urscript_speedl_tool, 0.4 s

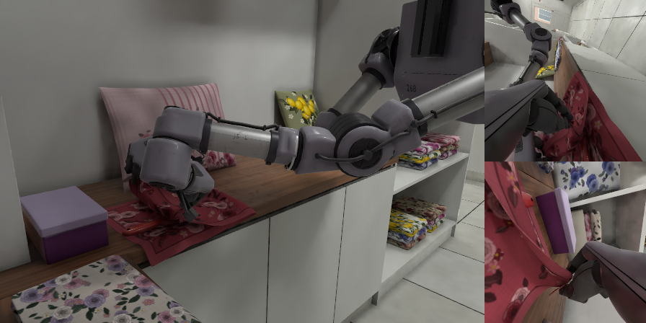R -290 301 890, -56 75 36, -66 -15 -73, 0, tips 10 37 124, 20 46 124, 5 45 63, -12 43 56, -28 40 51. L -121 301 712, -40 75 53, -67 15 -73, 0, tips 10 -45 124, 21 -53 126, 5 -45 63, -12 -43 56, -28 -40 51. Base. Camera 376, 0 27 96, 100 -1 0

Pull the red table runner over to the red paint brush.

speedl(in_tool([0.031, 0.028, 0.052, 0.00, 0.00, 0.00]), a=5) # right
rq_move(254) # right
set_thumb([0.000, 0.000, 0.000]) # right
set_index([0.000, 0.000, 0.000]) # right
set_middle([0.000, 0.000, 0.000]) # right
set_ring([0.000, 0.000, 0.000]) # right
set_little([0.000, 0.000, 0.000]) # right
speedl(in_tool([0.035, 0.017, 0.041, -0.15, -0.02, -0.15]), a=5) # left
rq_move(255) # left
set_thumb([0.000, 0.000, 0.000]) # left
set_index([0.000, 0.000, 0.000]) # left
set_middle([0.000, 0.000, 0.000]) # left
set_ring([0.000, 0.000, 0.000]) # left
set_little([0.000, 0.000, 0.000]) # left
set_base([0.000, 0.000, 0.000])
